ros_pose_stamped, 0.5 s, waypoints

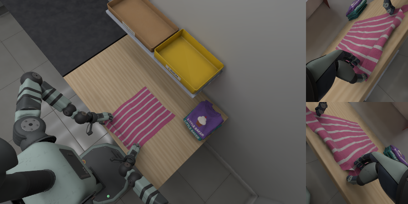R 328 -76 842, -1 15 -99, 96 27 3, 38, tips 13 14 104, 18 64 105, 3 65 105, -11 65 102. L 321 162 843, 0 -14 -99, -96 26 -3, 38, tips 13 -14 104, 17 -65 106, 3 -65 105, -11 -65 102. Base. Camera 331 -172 1963, 26 20 -95, 74 -67 6
right_pose: {position: {x: 0.3281, y: -0.0764, z: 0.8421}, orientation: {x: -0.602, y: -0.795, z: -0.056, w: 0.051}}
right_gripper: {position: 0.0379}
right_thumb: {thumb_x: 0.0126, thumb_y: 0.0142, thumb_z: 0.1043}
right_index: {index_x: 0.0178, index_y: 0.0643, index_z: 0.1051}
right_middle: {middle_x: 0.0032, middle_y: 0.0650, middle_z: 0.1050}
right_ring: {ring_x: -0.0107, ring_y: 0.0650, ring_z: 0.1024}
left_pose: {position: {x: 0.3211, y: 0.1623, z: 0.8432}, orientation: {x: 0.604, y: -0.794, z: 0.054, w: 0.043}}
left_gripper: {position: 0.0381}
left_thumb: {thumb_x: 0.0125, thumb_y: -0.0142, thumb_z: 0.1044}
left_index: {index_x: 0.0172, index_y: -0.0646, index_z: 0.1055}
left_middle: {middle_x: 0.0033, middle_y: -0.0652, middle_z: 0.1053}
left_ring: {ring_x: -0.0108, ring_y: -0.0652, ring_z: 0.1024}
base: {forward: 0.0000, left: 0.0000, turn_left: 0.000}

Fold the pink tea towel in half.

right_pose: {position: {x: 0.3282, y: -0.0756, z: 0.8333}, orientation: {x: -0.602, y: -0.795, z: -0.057, w: 0.051}}
right_gripper: {position: 0.0382}
right_thumb: {thumb_x: 0.0128, thumb_y: 0.0136, thumb_z: 0.1044}
right_index: {index_x: 0.0178, index_y: 0.0642, index_z: 0.1051}
right_middle: {middle_x: 0.0032, middle_y: 0.0649, middle_z: 0.1050}
right_ring: {ring_x: -0.0107, ring_y: 0.0648, ring_z: 0.1024}
left_pose: {position: {x: 0.3207, y: 0.1615, z: 0.8352}, orientation: {x: 0.605, y: -0.794, z: 0.054, w: 0.042}}
left_gripper: {position: 0.0382}
left_thumb: {thumb_x: 0.0127, thumb_y: -0.0141, thumb_z: 0.1044}
left_index: {index_x: 0.0180, index_y: -0.0645, index_z: 0.1055}
left_middle: {middle_x: 0.0033, middle_y: -0.0655, middle_z: 0.1053}
left_ring: {ring_x: -0.0108, ring_y: -0.0650, ring_z: 0.1023}
base: {forward: 0.0001, left: -0.0001, turn_left: 0.000}
